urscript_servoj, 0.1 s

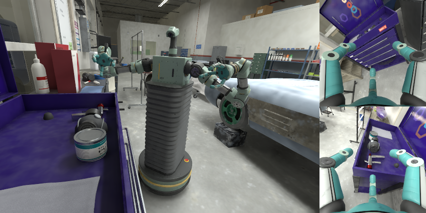R joints 60 60 -30 121 -117 66 -82, 544 -208 334, 69 65 -33, 60 -76 -25, 93, tips 0 -59 147, 45 26 147, -45 26 147. L joints -11 57 62 133 -93 87 -130, 348 358 321, 73 -63 -26, -66 -75 -7, 93, tips 0 60 147, 45 -26 147, -45 -26 147. Torso joints 338. Camera 1188 506 427, -84 -43 -33, -47 88 5
servoj([1.0389, 1.0441, -0.5198, 2.1067, -2.0339, 1.1471, -1.4303]) # right
rq_move(88) # right
set_thumb([0.000, -0.059, 0.147]) # right
set_index([0.045, 0.026, 0.147]) # right
set_middle([-0.045, 0.026, 0.147]) # right
servoj([-0.1882, 0.9935, 1.0838, 2.3165, -1.6271, 1.5146, -2.2627]) # left
rq_move(88) # left
set_thumb([0.000, 0.060, 0.147]) # left
set_index([0.045, -0.026, 0.147]) # left
set_middle([-0.045, -0.026, 0.147]) # left
set_torso([0.338])

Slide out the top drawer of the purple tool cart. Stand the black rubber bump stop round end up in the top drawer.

servoj([1.1230, 0.9805, -0.6296, 2.0556, -2.2206, 1.2033, -1.4133]) # right
rq_move(121) # right
set_thumb([0.000, -0.051, 0.147]) # right
set_index([0.035, 0.020, 0.147]) # right
set_middle([-0.035, 0.020, 0.147]) # right
servoj([-0.1442, 1.0610, 0.8332, 2.3152, -1.7077, 1.3611, -2.1226]) # left
rq_move(122) # left
set_thumb([0.000, 0.051, 0.147]) # left
set_index([0.035, -0.020, 0.147]) # left
set_middle([-0.035, -0.020, 0.147]) # left
